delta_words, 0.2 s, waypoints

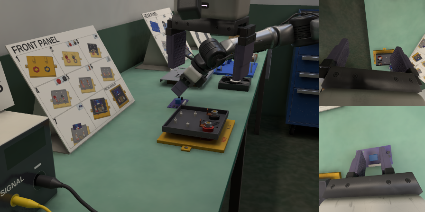R 68 356 1147, -61 77 19, 31 1 95, 33. L 71 116 502, -1 100 5, -84 -4 55, 94. Camera 410, 0 34 94, 100 0 0

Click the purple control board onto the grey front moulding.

R left 8 down 20 away 1 L right 0 tipaway 0
